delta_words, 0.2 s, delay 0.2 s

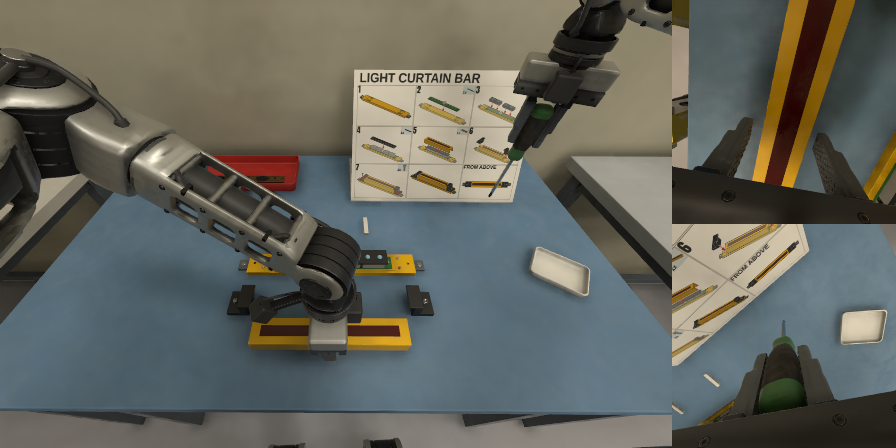R 341 244 422, 0 100 0, 89 0 -45, 29. L -10 441 149, 0 100 0, 0 0 100, 63. Base. Head -2 49. Camera 471, 0 75 66, 100 0 0

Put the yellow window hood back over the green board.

R right 0 close 10 L down 12 tipaway 0 B500500500
